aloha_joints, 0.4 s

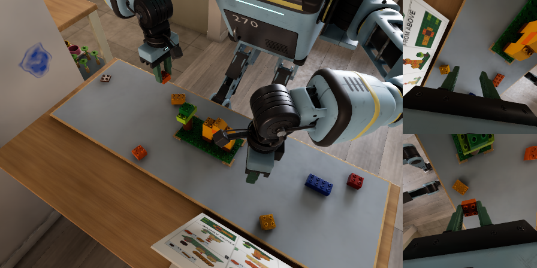R joints 140 42 -99 120 100 -86 -7, 443 -162 136, -1 -1 -100, 99 -10 -1, 30. L joints 132 37 -92 88 95 -91 -17, 584 204 131, 0 0 -100, -93 -36 0, 48. Torso joints 266. Base. Camera 877 240 660, -49 -29 -82, -53 85 1
[2.297, 0.640, -1.614, 1.544, 1.653, -1.593, -0.299, 0.44, 2.447, 0.730, -1.729, 2.099, 1.746, -1.500, -0.123, 0.28, 0.266, 0.000, 0.000, 0.000]

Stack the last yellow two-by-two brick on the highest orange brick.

[2.235, 0.669, -1.644, 1.305, 1.616, -1.531, -0.387, 0.44, 2.464, 0.439, -1.694, 1.872, 1.810, -1.500, -0.109, 0.00, 0.265, 0.000, 0.000, 0.000]
